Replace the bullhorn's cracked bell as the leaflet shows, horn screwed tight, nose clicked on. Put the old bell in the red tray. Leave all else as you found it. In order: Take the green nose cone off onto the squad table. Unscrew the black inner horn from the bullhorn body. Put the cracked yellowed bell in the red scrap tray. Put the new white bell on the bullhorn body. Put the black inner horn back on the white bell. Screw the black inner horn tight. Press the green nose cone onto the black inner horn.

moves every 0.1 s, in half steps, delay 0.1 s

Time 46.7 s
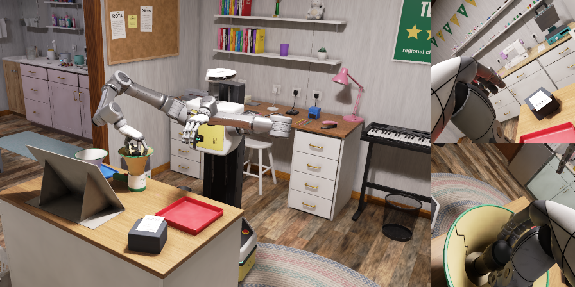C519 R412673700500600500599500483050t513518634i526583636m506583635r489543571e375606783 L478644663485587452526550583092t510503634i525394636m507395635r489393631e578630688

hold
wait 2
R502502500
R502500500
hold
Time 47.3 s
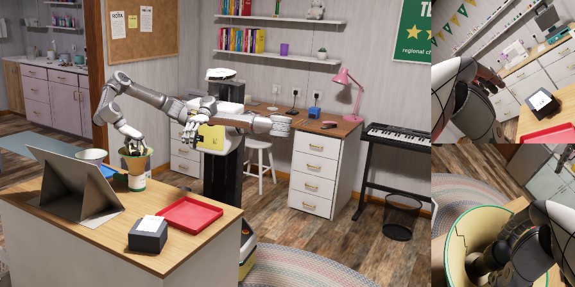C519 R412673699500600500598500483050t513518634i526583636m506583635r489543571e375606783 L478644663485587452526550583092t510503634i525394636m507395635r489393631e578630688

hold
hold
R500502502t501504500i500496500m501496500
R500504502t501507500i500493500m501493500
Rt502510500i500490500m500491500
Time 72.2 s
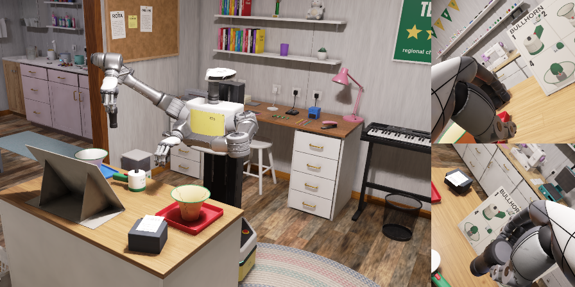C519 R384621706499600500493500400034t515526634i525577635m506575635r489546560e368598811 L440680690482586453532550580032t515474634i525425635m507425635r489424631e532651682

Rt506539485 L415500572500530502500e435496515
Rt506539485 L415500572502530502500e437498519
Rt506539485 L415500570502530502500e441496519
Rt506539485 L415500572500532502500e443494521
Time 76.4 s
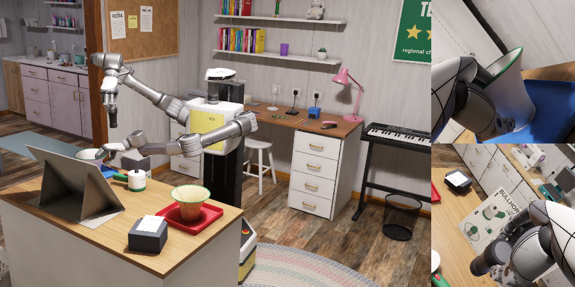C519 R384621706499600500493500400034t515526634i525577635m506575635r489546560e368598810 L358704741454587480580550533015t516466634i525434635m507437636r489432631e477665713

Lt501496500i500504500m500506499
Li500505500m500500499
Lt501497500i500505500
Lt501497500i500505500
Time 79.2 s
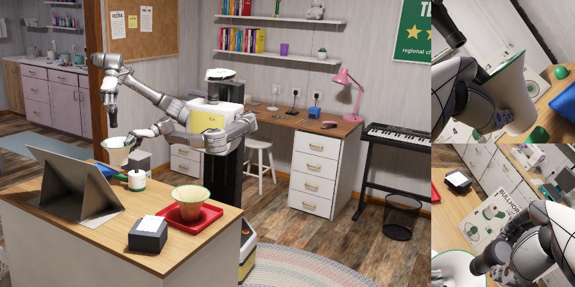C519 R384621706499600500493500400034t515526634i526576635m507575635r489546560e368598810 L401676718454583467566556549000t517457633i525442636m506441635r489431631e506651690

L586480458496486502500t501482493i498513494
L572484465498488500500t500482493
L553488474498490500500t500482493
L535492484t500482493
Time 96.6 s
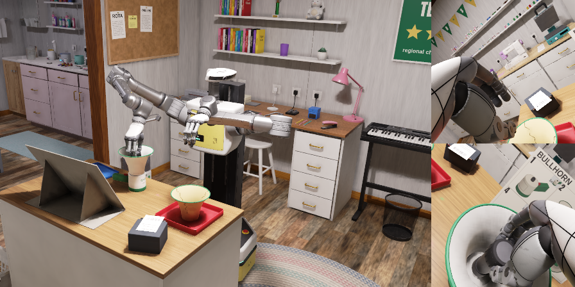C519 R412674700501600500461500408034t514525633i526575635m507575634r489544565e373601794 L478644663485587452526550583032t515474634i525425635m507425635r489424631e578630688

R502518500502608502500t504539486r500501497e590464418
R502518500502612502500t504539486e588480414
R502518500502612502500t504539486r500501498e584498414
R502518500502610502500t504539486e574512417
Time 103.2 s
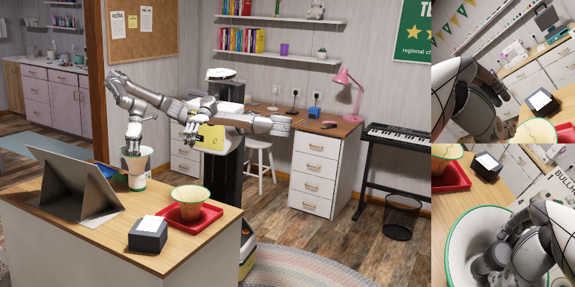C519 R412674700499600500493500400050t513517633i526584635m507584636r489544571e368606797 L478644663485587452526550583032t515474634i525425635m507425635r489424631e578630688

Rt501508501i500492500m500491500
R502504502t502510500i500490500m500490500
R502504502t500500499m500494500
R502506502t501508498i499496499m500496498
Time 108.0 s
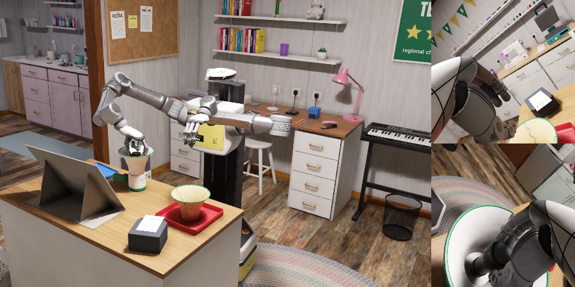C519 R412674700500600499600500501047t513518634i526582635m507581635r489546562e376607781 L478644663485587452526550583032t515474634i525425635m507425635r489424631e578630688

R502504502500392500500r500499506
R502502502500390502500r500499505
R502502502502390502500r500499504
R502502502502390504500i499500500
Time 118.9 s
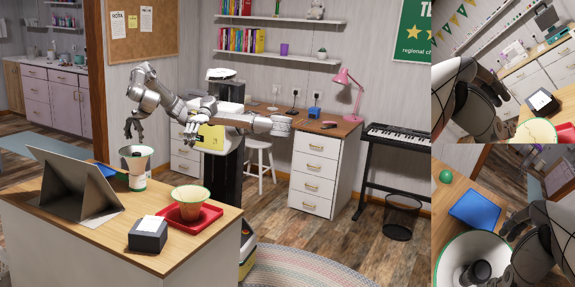C519 R410654700500600501427500568069t512508633i526593635m507593636r489544571e412590765 L478644663485587452526550583032t515474634i525425635m507425635r489424631e578630688

R448500506498466500500e477486527
R422506508500464500500e462490532
R405514510500468500500e453500530
R394520507500468500500e444506533
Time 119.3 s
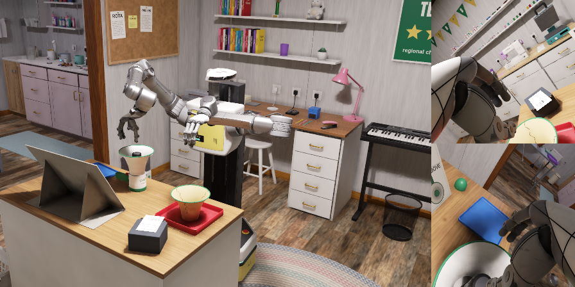C519 R401654700500600501416500554069t512508633i526593635m507593636r489543571e407587770 L478644663485587452526550583032t515474634i525425635m507425635r489424631e578630688

R388522507498466500500e440510537
R385522509498466502500e430520539
R385520511498466502500e426528541
R385522509500466500500
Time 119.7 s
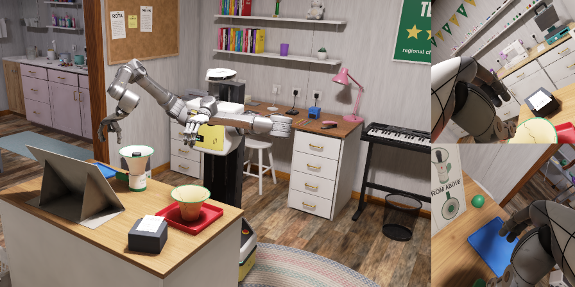C519 R379658701500600501405500533069t512508633i526593635m507593636r489543571e395589778 L478644663485587452526550583032t515474634i525425635m507425635r489424631e578630688

R386522507498466500500
R388522507498466502500
R387522509498466502500
R387520509498466502500
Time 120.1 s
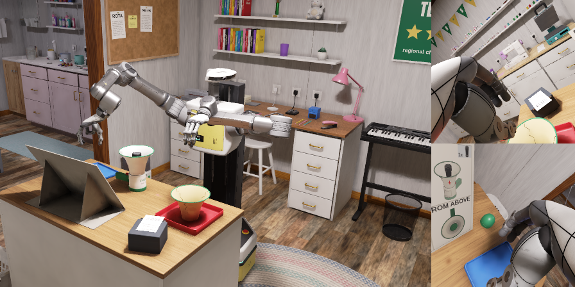C519 R352663703500600501400500505069t512508633i526593635m507593636r489543571e379597788 L478644663485587452526550583032t515474634i525425635m507425635r489424631e578630688

R385522509498466502500
R387526509498466502500
R390532507498468500500
R392540507496468500500
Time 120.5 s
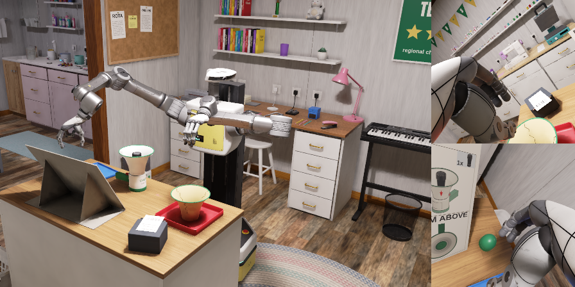C519 R332667704500600502401500484069t512508633i526593635m507593636r489543571e371603794 L478644663485587452526550583032t515474634i525425635m507425635r489424631e578630688

R398552507496470502500e466554508
R408566508496472502500
R422576506498476502500
R446580503498484502500
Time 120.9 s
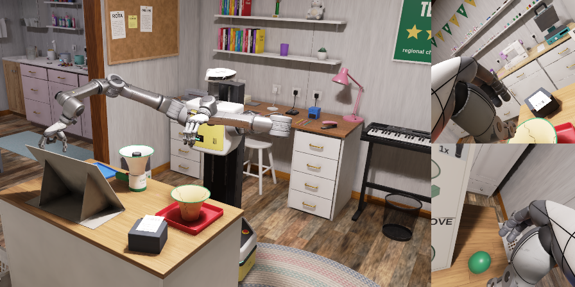C519 R311677705500600501407501463069t512508633i526593635m507593636r489543571e364614796 L477644663485587452526550583032t515474634i525425635m507425635r489424631e578630688

R468574501498490502500
R488558501
R498540502
R502520502498500500500
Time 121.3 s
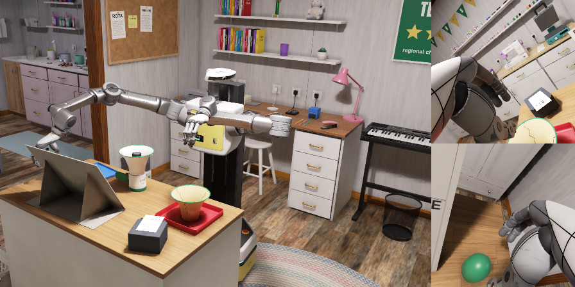C519 R302693706500600501411500455069t512508633i526593635m507593636r489543571e360625796 L477644663485587452526550583032t515474634i525425635m507425635r489424631e578630688

R504508500
hold
hold
hold
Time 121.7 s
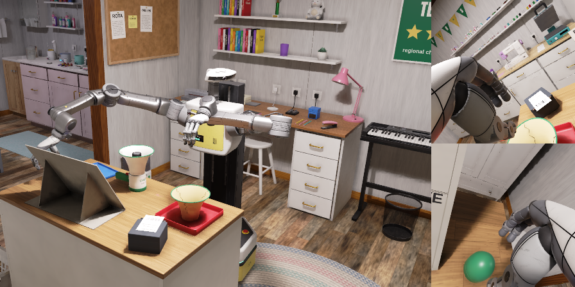C519 R302695706500600501411500455069t512508633i526593635m507593636r489543571e360626796 L477644663485587452526550583032t515474634i525425635m507425635r489424631e578630688

hold
R504498500
R506498498
hold
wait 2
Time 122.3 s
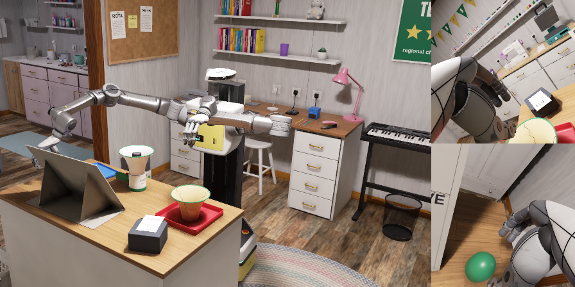C519 R303695705500600501411500455069t512508633i526593635m507593636r489543571e360626795 L477644663485587452526550583032t515474634i525425635m507425635r489424631e578630688

R502514502
R502532502
R500550502
R500558502
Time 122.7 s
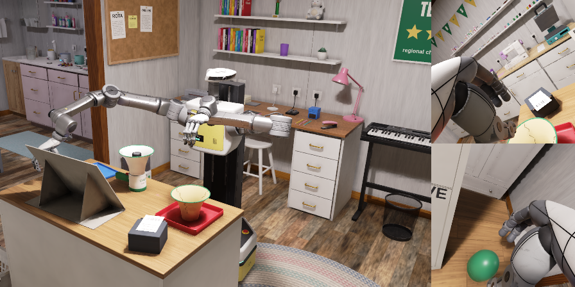C519 R303699705500600501411500455069t512508633i526593635m507593636r489543571e359627795 L478644663485587452526550583032t515474634i525425635m507425635r489424631e578630688

R502560504
R502558502
R502546502
R502532500
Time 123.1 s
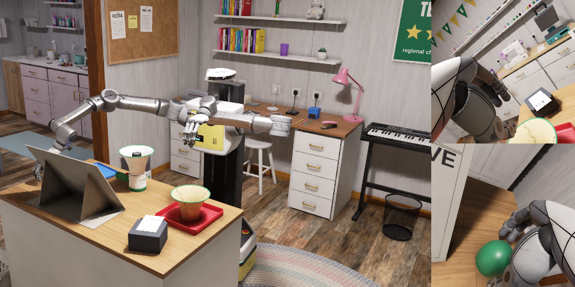C519 R302711705500600501411500455069t512508633i526593635m507593636r489543571e359633793 L477644663485587452526550583032t515474634i525425635m507425635r489424631e578630688

R504516502
R504506502
hold
hold
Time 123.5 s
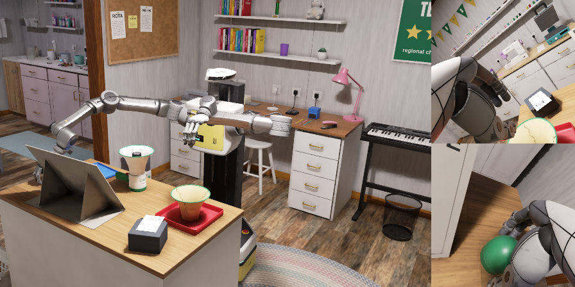C519 R303714706500600501411500455069t512508633i526593635m507593636r489543571e358635793 L477644663485587452526550583032t515474634i525425635m507425635r489424631e578630688

Rt501505500i500496500m500496499
Rt501508501i500492500m500493500
Rt502510501i500490500m500491500
Rt502511500i500490500m500490500
Rt502510500i500490500m500489500
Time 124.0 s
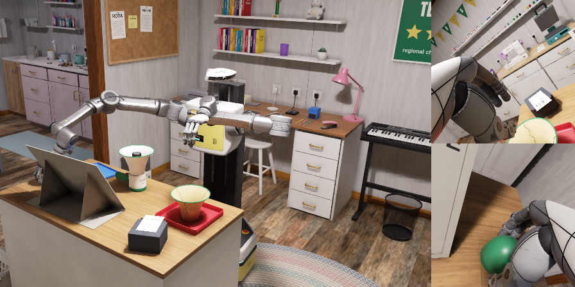C519 R303714706500600501411500455052t513517634i526585635m507585635r489543571e358635793 L477644663485587452526550583032t515474634i525425635m507425635r489424631e578630688

Rt500506499i499497500m500498499
Rt502523495i498491498m500492497r500500497
Rt504538488i498484496m499485494
R502490502t504540487i498481495m499482494r500500497
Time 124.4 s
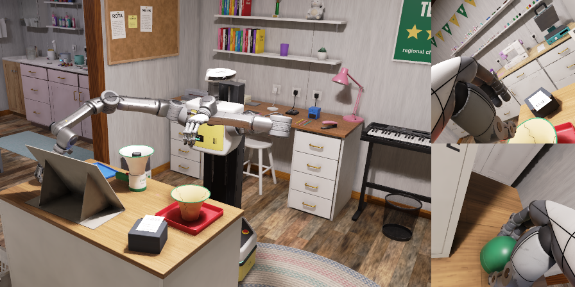C519 R303714706500600501411500455048t513519634i526583635m507583635r489544569e358635793 L477644663485587452526550583032t515474634i525425635m507425635r489424631e578630688

R502474502t504541487i498477495m499478493r500500497
R502450500t504540487r500500497
R504430500t504540487r500501497
R504410502t504541486r500501497
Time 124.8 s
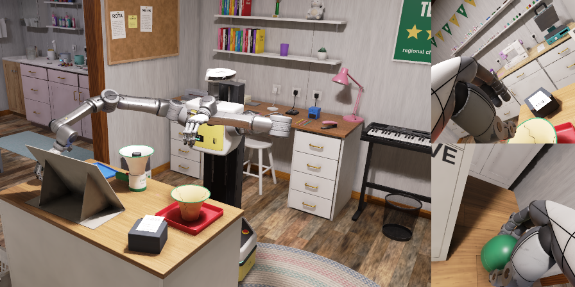C519 R302709705500600501411500455047t513520634i526582635m506582635r489544566e358632794 L477644663485587452526550583032t515474634i525425635m507425635r489424631e578630688

R506396502t504541486r500501497e512454505
R510386500t504541486r500501497e516450503
R518384501t504541487e518450503
R530390501500498500500t503541487r500501498
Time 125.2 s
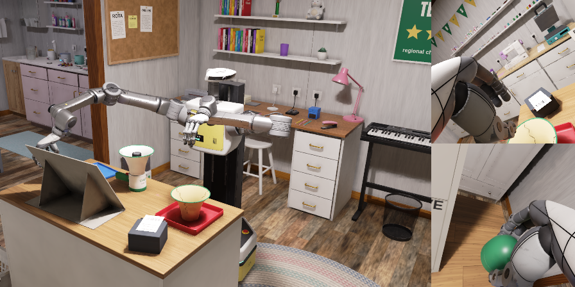C519 R303688705500600500411500455047t513520634i526582635m506582635r489545562e360623796 L477644663485587452526550583032t515474634i525425635m507425635r489424631e578630688

R544394500500496500500t503541487m500480494r500501499
R560402499t503541486
R574412497502496500500t503541486
R588426496502494500500t503541486
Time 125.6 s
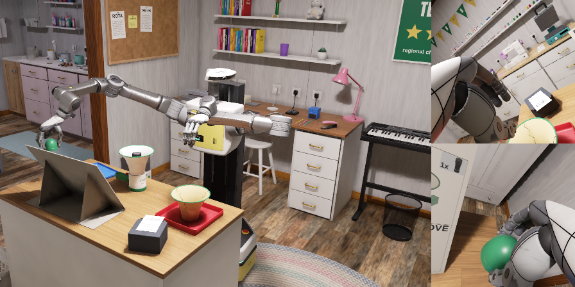C519 R311666705500600500412500453047t513519634i526582635m506582635r489546560e364612800 L477644663485587452526550583032t515474634i525425635m507425635r489424631e578630688

R598444497502492500500t503541486
R608460497500492498500t503541486
R614472497500494498500t503541487e524460505
R616484495502494498500t503541487e526462499
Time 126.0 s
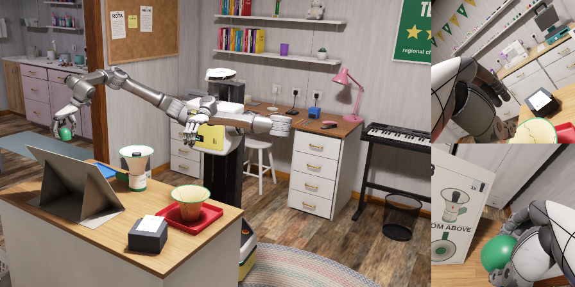C519 R330654704499600500414499449047t513520634i526582635m506582635r489546560e367602804 L478644663485587452526550583032t515474634i525425635m507425635r489424631e578630688

R618494496502492500500t503541487e524468493
R618500496502492500500t503541486e523474489
R618502496502492498500t503541486e525476485
R618502496500492498500t503541487e529474479
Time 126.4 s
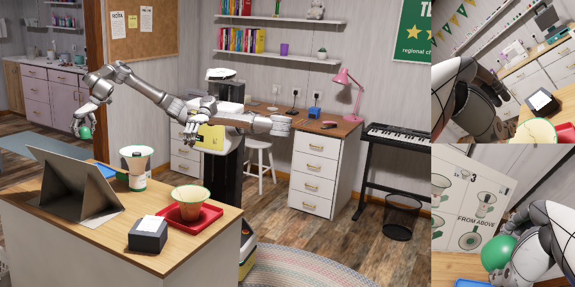C519 R354651703499600500417499445047t513520634i526582635m506582635r489546560e372595805 L478644663485587452526550583032t515474634i525425635m507425635r489424631e578630688

R618502496500492498500t503541487
R618502496500492498500t503541487
R618504496502492498500t503541487
R616506495502492498500t503541487
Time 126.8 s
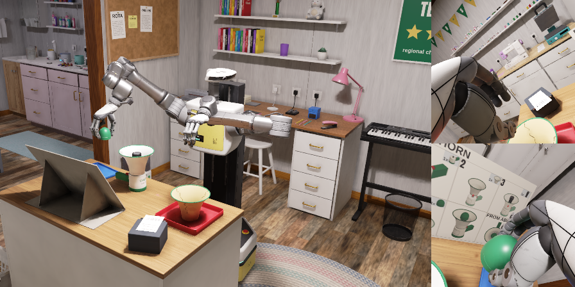C519 R378651701499600500420499440047t513519634i526582635m506582635r489546560e378589802 L478644663485587452526550583032t515474634i525425635m507425635r489424631e578630688

R614506497500492500500t503541487e544476464
R604510499500494500500t503541487e544476466
R592512498500494498500t503541487e540482466
R568516499t503541487e527492469
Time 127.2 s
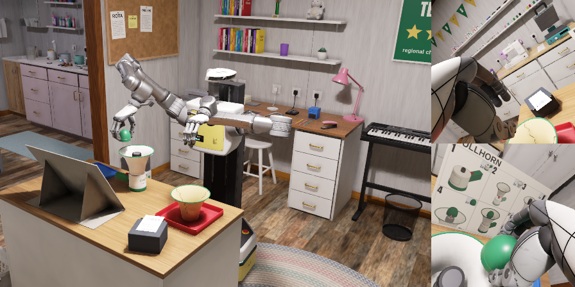C519 R404653700499600500423499436047t513519634i526582635m506582635r489546560e388583793 L478644663485587452526550583032t515474634i525425635m507425635r489424631e578630688

R544520500500496498500t503541487
R522516501t502541487
Rt502541487
Rt502541487
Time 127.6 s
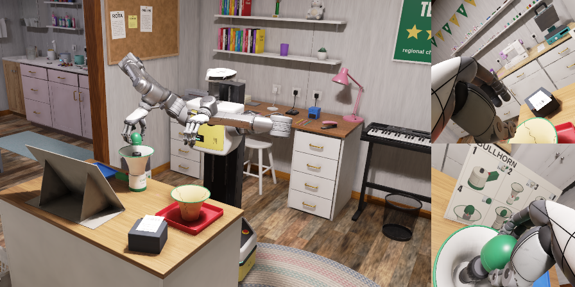C519 R412656699500600500425500434047t513519634i526582635m506582635r489546560e391583791 L478644663485587452526550583032t515474634i525425635m507425635r489424631e578630688

Rt502541487
R500502502t502541487
Rt502541487
Rt502541487
R498502504t502541487
R498504504t502541487
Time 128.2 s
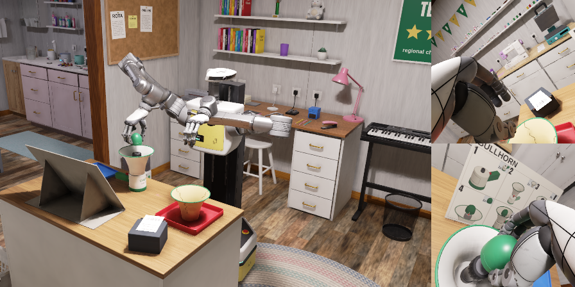C519 R412656699500600500425500434047t513519634i526582635m506582635r489546560e390583791 L478644663485587452526550583032t515474634i525425635m507425635r489424631e578630688

Rt502541487
Rt502541487
Rt502541487
R500502502t502541487
R500516504t502541487
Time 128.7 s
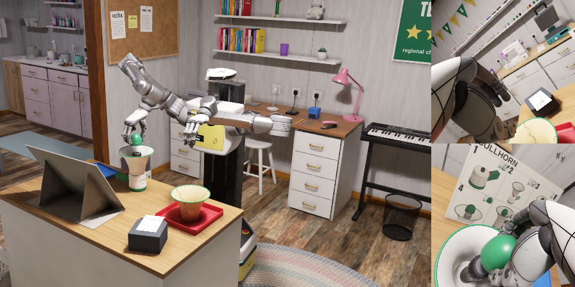C519 R412656700500600500425500434047t513519634i526582635m506582635r489546560e390583791 L478644663485587452526550583032t515474634i525425635m507425635r489424631e578630688

R502532504t502541487
R502544502t502541487
R502548502t502541487
R502544502t502541487m500480494
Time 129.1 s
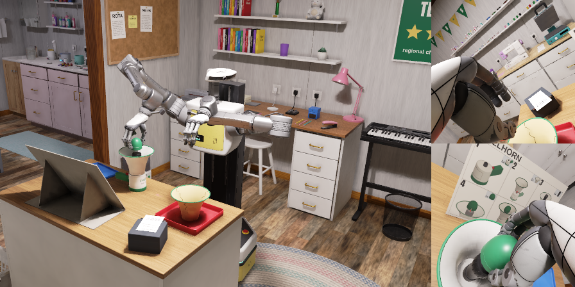C519 R413664700500600500425500434047t513519634i526582635m506582635r489546560e390586788 L478644663485587452526550583032t515474634i525425635m507425635r489424631e578630688

R500536502t502541487
R500528502t502541487
R500524504t502541487
R500522504t502541487
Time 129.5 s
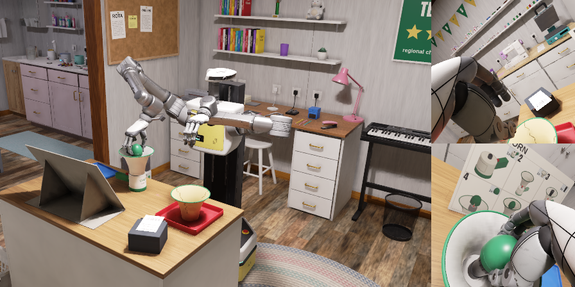C519 R413670700500600500425500434047t513519634i527582635m507582635r489546560e389587786 L478644663485587452526550583032t515474634i525425635m507425635r489424631e578630688

R500522502t502541487
R500524500t502541486
R500530500t502541487e507506486
R500530500502500500500t504540486
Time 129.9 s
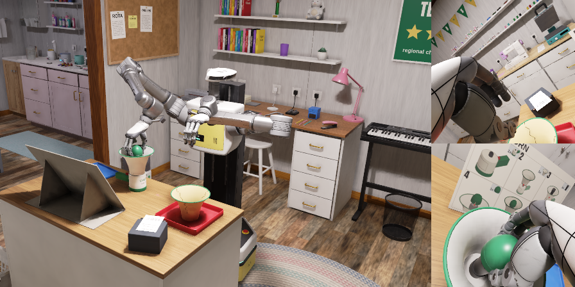C519 R413672700500600499425499434046t514520634i526581635m507581635r489546560e389588785 L478644664485587452526550583032t515474634i525425635m507425635r489424631e578630688

R500524500t504541486m499480494
R500516500t504541486
R500506500t504541487
R500500502t504541487
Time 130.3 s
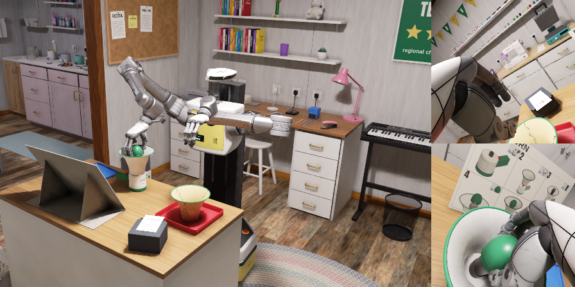C519 R413672700500600500425499434046t513519634i526581635m506581634r489546560e390588785 L478644663485587452526550583032t515474634i525425635m507425635r489424631e578630688

R500498502t504541487
Rt504541487
Rt504541487
Rt504541487
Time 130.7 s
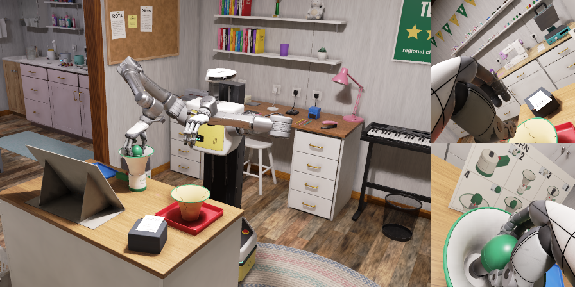C519 R412672700500600500425500434046t513519634i526581635m506581635r489546560e390588785 L478644663485587452526550583032t515474634i525425635m507425635r489424631e578630688

R500498502t504541487
Rt503532492i498484497m500485496
R500500502t501511499i499495500m500495499
Rt500499500i500501500m499500500
Rm500501500
Ri500501500
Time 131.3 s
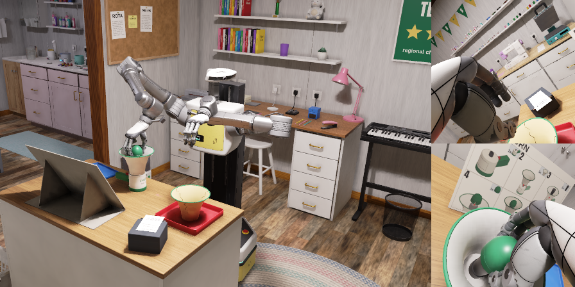C519 R412672700500600500425500434050t513516634i526582635m506582635r489546560e390587785 L478644663485587452526550583032t515474634i525425635m507425635r489424631e578630688

R500498502t500501500i500501500m500501500
R500496502t500499500i500503500m500503500
R500488502t499495499i500506500m500507500r500499503
R500476504t499492499i500509500m500509500r500498506
R500456504t499491500i500511500m501510500r500497507
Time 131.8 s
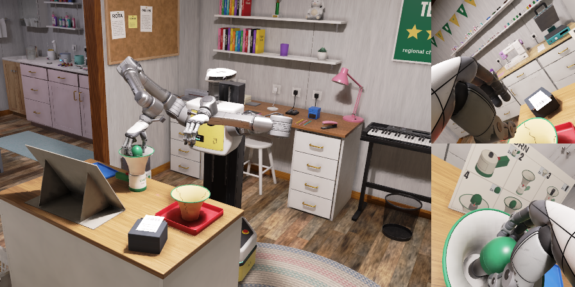C519 R412670700500600500425500434059t512513634i526588635m506588635r489545562e390587786 L478644663485587452526550583032t515474634i525425635m507425635r489424631e578630688

R502438504i499508500m501508500r500499506
R503424512m500504500r500500505
R505420524i499500500m500501500e506474536
R512428549i500499500e504470550
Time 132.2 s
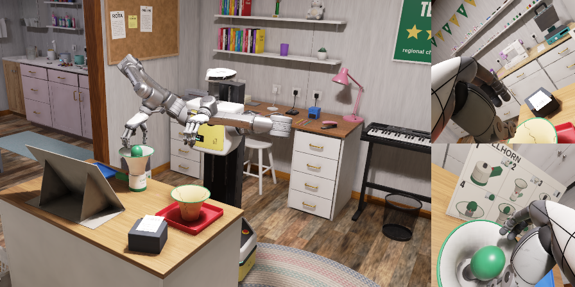C519 R413656701500600500425500434076t511505634i525597635m507597635r489544570e390582793 L478644663485587452526550583032t515474634i525425635m507425635r489424631e578630688

R519440571e497472560
R522454589e491476568
R523462597e491480572
R522470591e491486566
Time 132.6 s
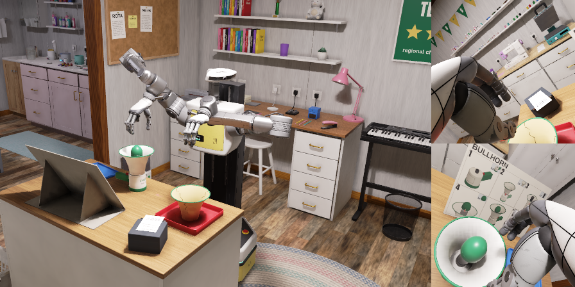C519 R417644716500600499425499434076t511505634i525596635m507597635r489544571e389577807 L478644663485587452526550583032t515474634i525425635m507425635r489424631e578630688

R518476577e493490554
R513484557
R508490538
R505496520
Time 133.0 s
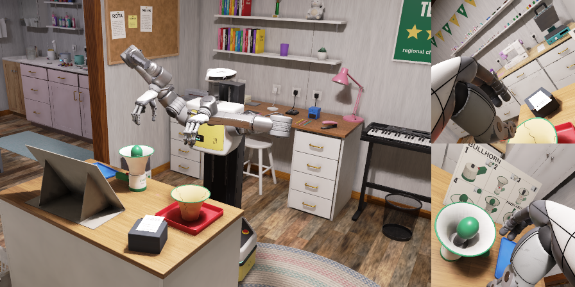C519 R420639730500600500425500434076t511505634i525596635m507597635r489544571e388576817 L478644663485587452526550583032t515474634i525425635m507425635r489424631e578630688

hold
hold
hold
hold
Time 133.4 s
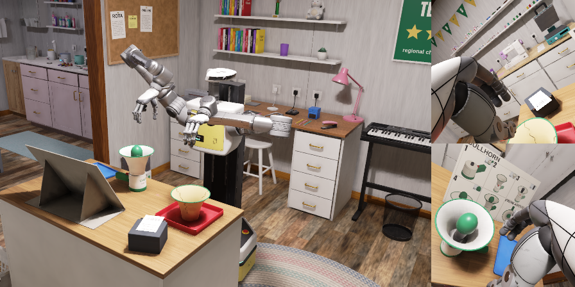C519 R420639731500600500425500434076t511505634i525596635m507597635r489544571e388576817 L478644663485587452526550583032t515474634i525425635m507425635r489424631e578630688

hold
hold
hold
hold
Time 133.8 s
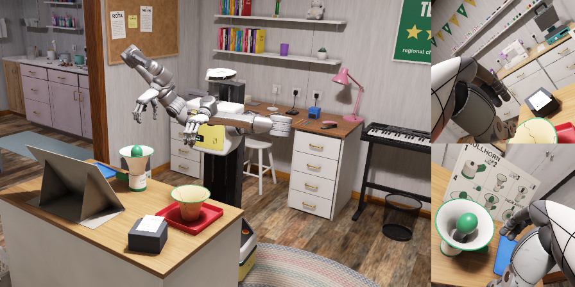C519 R420639731500600500425500434076t511505634i525596635m507597635r489544571e388576817 L478644663485587452526550583032t515474634i525425635m507425635r489424631e578630688

hold
hold
